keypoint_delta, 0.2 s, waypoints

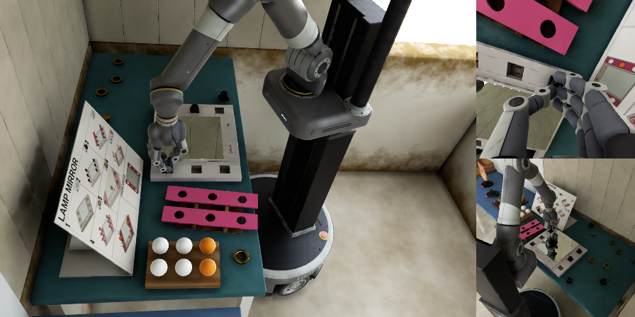R -117 1011 905, 0 100 0, -94 0 -35, 0, tips 0 -9 175, 30 5 177, 0 10 177, -30 5 177. Base. Camera 1923, 8 73 68, 99 -11 0

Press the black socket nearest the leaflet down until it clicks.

R499518501502500502502500502t500509496i500497499m500493499r500497499 B500500500
